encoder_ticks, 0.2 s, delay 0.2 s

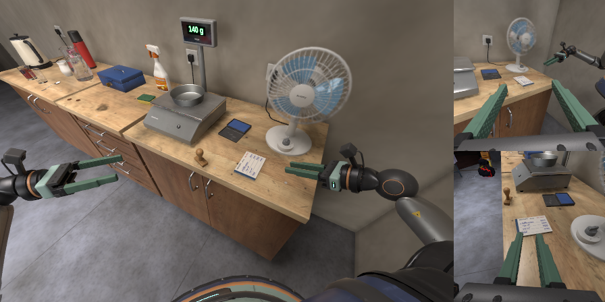R joints -39 42 37 134 -96 49 -27, 377 -308 1000, 75 47 -47, 50 -86 -6, 22. L joints 24 34 -1 88 -62 87 -55, 459 179 1071, 9 -99 -7, -97 -10 24, 80. Torso joints 390. Camera 117 -22 1412, 67 -19 -72, -28 -96 0
1604,2527,2473,3569,954,2611,1740,22,2318,2429,2031,3047,1342,3034,1424,80,390

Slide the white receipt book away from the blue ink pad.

1951,2607,2078,3530,521,2735,2184,22,2317,2429,2031,3046,1342,3034,1422,80,391
